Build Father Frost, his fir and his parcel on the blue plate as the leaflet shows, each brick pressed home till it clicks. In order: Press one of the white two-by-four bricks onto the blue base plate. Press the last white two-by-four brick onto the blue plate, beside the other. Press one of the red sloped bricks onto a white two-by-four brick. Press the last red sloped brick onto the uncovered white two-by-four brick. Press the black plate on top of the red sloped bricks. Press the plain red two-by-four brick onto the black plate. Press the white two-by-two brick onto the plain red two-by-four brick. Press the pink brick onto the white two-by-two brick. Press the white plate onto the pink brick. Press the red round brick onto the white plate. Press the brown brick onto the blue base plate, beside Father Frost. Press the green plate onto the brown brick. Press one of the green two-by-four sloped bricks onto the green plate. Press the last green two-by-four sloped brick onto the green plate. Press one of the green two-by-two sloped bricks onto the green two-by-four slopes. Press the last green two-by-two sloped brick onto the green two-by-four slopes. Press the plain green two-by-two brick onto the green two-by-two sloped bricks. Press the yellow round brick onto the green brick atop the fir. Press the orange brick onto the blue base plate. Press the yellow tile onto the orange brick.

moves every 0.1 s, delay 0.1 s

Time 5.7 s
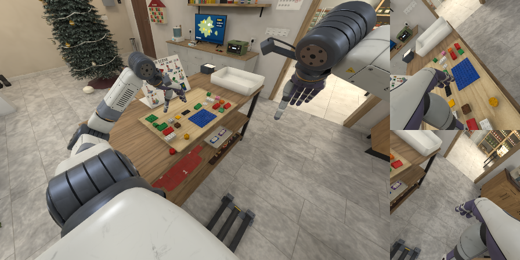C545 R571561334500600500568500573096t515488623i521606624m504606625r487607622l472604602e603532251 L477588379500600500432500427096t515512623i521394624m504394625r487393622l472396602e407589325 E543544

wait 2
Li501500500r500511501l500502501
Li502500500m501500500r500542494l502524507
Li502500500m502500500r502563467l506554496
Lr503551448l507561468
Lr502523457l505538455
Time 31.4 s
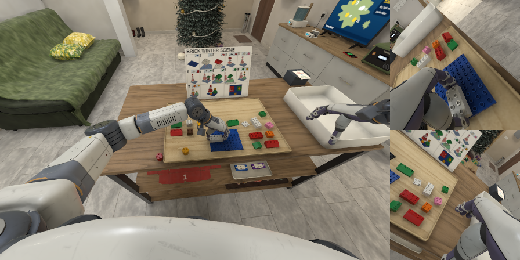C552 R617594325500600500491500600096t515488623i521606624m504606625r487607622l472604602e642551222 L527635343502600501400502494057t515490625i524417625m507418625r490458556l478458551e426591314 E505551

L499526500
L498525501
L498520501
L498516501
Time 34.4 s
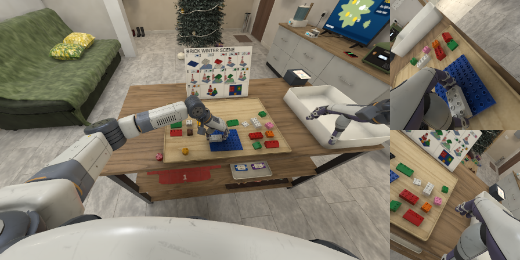C552 R617594324500600500491500600096t515488623i521606624m504606625r487607622l472604602e641551221 L526634342501600500400501494057t515491625i523418625m507419625r490458556l478458551e426590314 E505551

L500522500
L500526500
L499527500
L499526500
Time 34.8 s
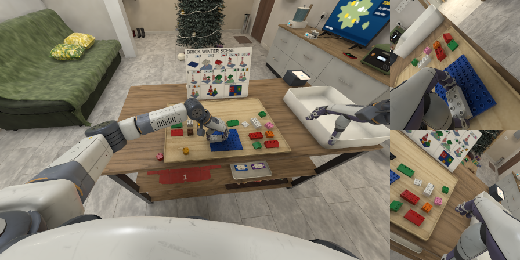C552 R617594325500600501491499600096t515488623i521606624m504606625r487607622l472604602e642551222 L527636343504600501400504494057t515492624i523420625m507420624r490458556l478458551e426592314 E505551

L499522500
L499517500
hold
L499517500
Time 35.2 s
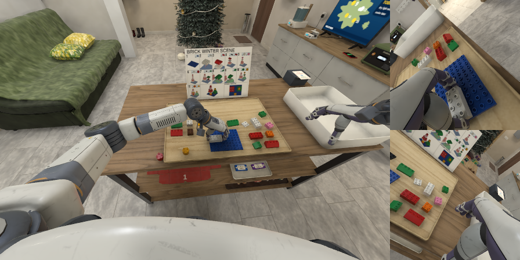C552 R617594325500600500491500600096t515488623i521606624m504606625r487607622l472604602e642551222 L527635343504600501400504494057t515492624i523420625m507420624r490458556l478458551e426592313 E505551

hold
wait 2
L499508500t501476497i499509499m499510498
L499501500t500499500i500500501m500501500
L500500500t500502500i500498500m500498500
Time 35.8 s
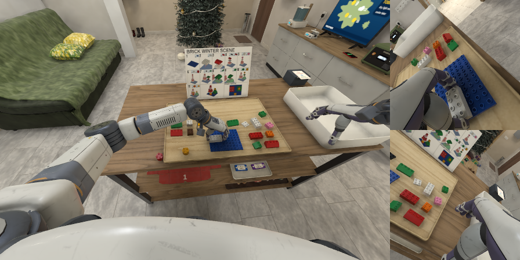C552 R617594324500600500491500600096t515488623i521606624m504606625r487607622l472604602e641551221 L527635342503600500400503494058t515492624i523419625m506419624r490458556l478458551e426591313 E505551

L500500500t500504500i500496500m500497500
L499500500t500507499i500491500m500491500r500501502l500501501
L499499500t500504499i500490500m500490500r501503503l501503503
L500493500t500501500i500493500m500493501r500501506l500501504
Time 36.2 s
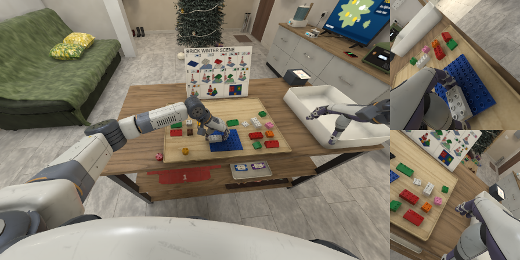C552 R617594324500600500491500600096t515488623i521606624m504606625r487607622l472604602e641551221 L526635342500600500400500494071t515498624i523412625m507413624r490459557l478459551e426590313 E505551

L501486500t500498501i500500501m500500501r500500504l501501503
L500481500t500497501r500501503l501501505
L500481500r500500502
L499487500i500501500r500500502l500500504
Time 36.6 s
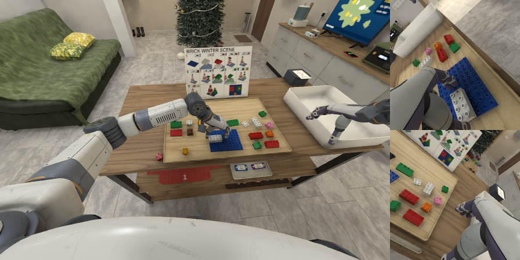C552 R617594324500600500491500600096t515488623i521606624m504606625r487607622l472604602e641551221 L526630342500600500400500494072t515497625i523410626m507410625r490460562l479461557e426589314 E505551

Lr500500502l500500502
Lr500500502
Lr500500502
hold
L500501500t500490500i500510500m500512500
L500502500
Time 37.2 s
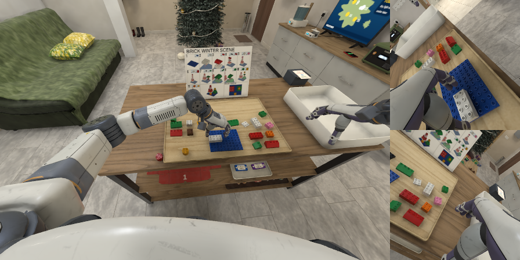C552 R617594324500600500491500600096t515488623i521606624m504606625r487607622l472604602e641551221 L526627342500600500400500494071t515496625i523411626m507411625r490460566l479461559e426587315 E505551

L500503500t500490500i500510500m500512500
Lt500491500i500512500m500513500
Lt500491500i500512500m500512500
Lt500491500i500513500m500512500
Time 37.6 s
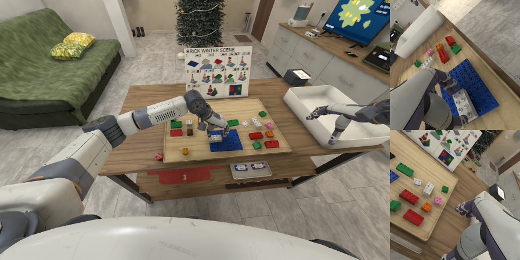C552 R617594324500600500491500600096t515488623i521606624m504606625r487607622l472604602e641551221 L526628342500600500400500494045t515484625i523424626m507426626r490460566l479461560e426587314 E505551

Lt500489500i500507500m500506500
Lm500501500
Lt501489497i500507498m499507498r500500499l500500499
Lt500496500i500503500m500502500r500499500l501500500
